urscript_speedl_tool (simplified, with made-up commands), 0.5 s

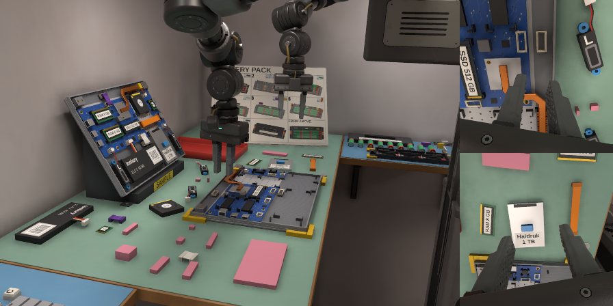R 192 249 1347, 0 100 0, 100 0 1, 51. L -7 335 1054, 0 100 0, -86 0 51, 23. Base. Camera 1222, 1 27 96, 100 -3 0

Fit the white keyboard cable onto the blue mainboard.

right: speedl(in_tool([0.000, 0.000, 0.000, 0.00, 0.00, 0.00]), a=5)
right: rq_move(138)
left: speedl(in_tool([0.154, -0.067, 0.000, 0.00, 0.00, 0.71]), a=5)
left: rq_move(163)
set_base([0.000, 0.000, 0.000])
